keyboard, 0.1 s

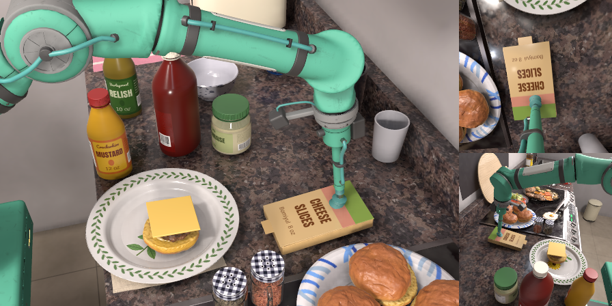R 187 681 642, 15 99 -2, -29 6 96, 40. Camera 704, -1 65 76, 100 2 0

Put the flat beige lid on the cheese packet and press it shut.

> a2 f2
